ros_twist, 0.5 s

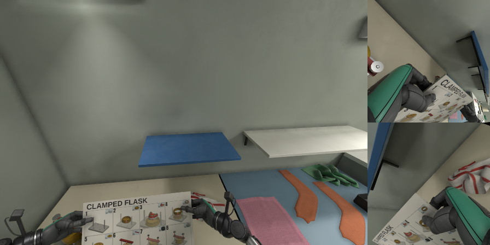R 443 -48 996, 18 98 -9, 87 -20 -45, 0, tips 16 37 123, 20 50 124, 5 49 124, -12 49 121, -28 49 110. L 438 313 995, 1 -100 0, -88 -1 47, 0, tips 16 -36 123, 22 -49 125, 4 -48 124, -12 -48 122, -27 -48 109. Base. Head -6 25. Camera 92 -10 1543, 90 -10 -42, -11 -99 0

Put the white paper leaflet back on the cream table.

right_twist: {linear: {x: 0.000, y: 0.000, z: 0.000}, angular: {x: 0.00, y: 0.00, z: 0.00}}
right_gripper: {position: 0.005}
right_thumb: {thumb_x: 0.001, thumb_y: -0.039, thumb_z: 0.010}
right_index: {index_x: 0.001, index_y: 0.025, index_z: 0.007}
right_middle: {middle_x: 0.000, middle_y: 0.015, middle_z: 0.003}
right_ring: {ring_x: -0.001, ring_y: 0.011, ring_z: 0.003}
right_little: {little_x: 0.000, little_y: 0.008, little_z: 0.000}
left_twist: {linear: {x: 0.000, y: 0.000, z: 0.000}, angular: {x: 0.00, y: 0.00, z: 0.00}}
left_gripper: {position: 0.003}
left_thumb: {thumb_x: -0.001, thumb_y: 0.039, thumb_z: 0.010}
left_index: {index_x: 0.003, index_y: -0.032, index_z: 0.010}
left_middle: {middle_x: 0.000, middle_y: -0.016, middle_z: 0.005}
left_ring: {ring_x: -0.001, ring_y: -0.011, ring_z: 0.004}
left_little: {little_x: 0.000, little_y: -0.010, little_z: 0.000}
cmd_vel: {linear: {x: 0.000, y: 0.000}, angular: {z: 0.000}}
head: {pan: 0.00, tilt: 0.00}
